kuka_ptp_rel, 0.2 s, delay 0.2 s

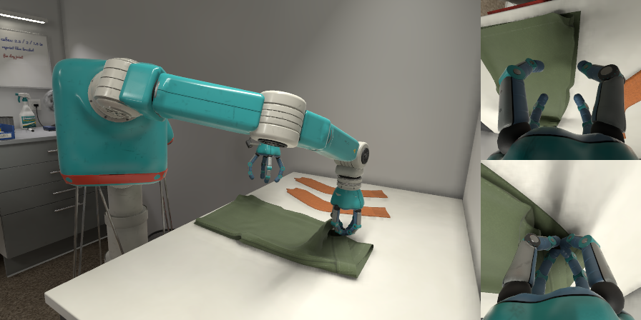R joints 73 43 -84 59 91 -70 108, 578 -298 823, 1 -1 -100, 22 -98 1, 1, tips 0 -10 120, 7 0 118, 0 4 117, -7 0 118. L joints 75 15 -63 73 81 -92 -32, 449 -14 904, -15 -10 -98, 18 98 -13, 69, tips 0 41 123, 41 0 123, 0 -41 123, -41 0 123. Torso joints 455. Base. Camera 105 -941 1177, 26 94 -21, 96 -26 2

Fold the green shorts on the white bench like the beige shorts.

R: PTP_REL {A1 0.20, A2 0.67, A3 0.06, A4 0.47, A5 -0.72, A6 0.52, A7 1.64}
R: GRIP(0.0)
L: GRIP(69.3)
